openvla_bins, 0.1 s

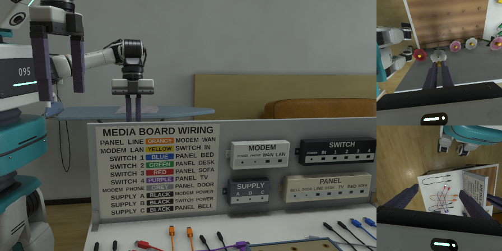R -270 -75 667, -2 97 23, 13 -23 97, 128. L -174 19 985, 1 100 8, 98 -2 18, 13. Base. Camera 538, 2 -97 -23

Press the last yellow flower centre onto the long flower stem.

128 128 128 128 128 128 255 128 133 130 128 128 128 0 128 128 128
